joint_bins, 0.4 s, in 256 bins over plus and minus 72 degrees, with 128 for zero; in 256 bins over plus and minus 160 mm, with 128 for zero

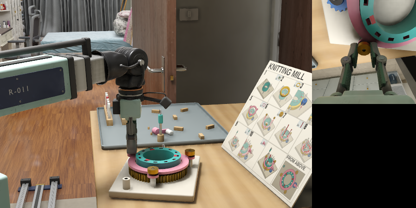R joints 5 93 29 29 0 -93 44, 565 -41 73, 0 0 -100, -75 -66 0, 24. Torso joints 666. Base. Camera -260 -863 479, 72 64 -24, 66 -75 -1

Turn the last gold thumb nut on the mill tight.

128 128 129 129 128 127 208 0 128 128 128 128
